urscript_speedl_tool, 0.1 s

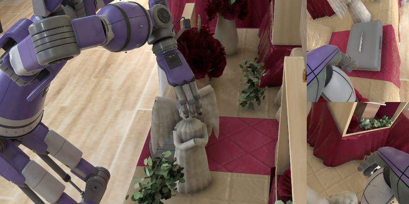R 45 639 1049, 15 99 5, 30 0 -95, 96, tips 15 -17 121, 21 101 125, 4 100 125, -12 97 122. L -35 655 1497, -13 96 25, -41 -29 87, 96, tips 15 12 123, 21 -105 124, 4 -106 125, -13 -106 122. Camera 928, -4 52 85, 100 7 0

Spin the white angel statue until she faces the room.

speedl(in_tool([0.027, 0.003, -0.113, -0.06, -0.13, -0.75]), a=5) # right
rq_move(0) # right
set_thumb([0.000, 0.025, 0.012]) # right
set_index([0.000, 0.000, 0.000]) # right
set_middle([0.000, 0.000, 0.000]) # right
set_ring([0.000, 0.000, 0.000]) # right
speedl(in_tool([0.000, 0.000, 0.000, 0.00, 0.00, 0.00]), a=5) # left
rq_move(0) # left
set_thumb([0.000, 0.000, 0.000]) # left
set_index([0.000, 0.000, 0.000]) # left
set_middle([0.000, 0.000, 0.000]) # left
set_ring([0.000, 0.000, 0.000]) # left
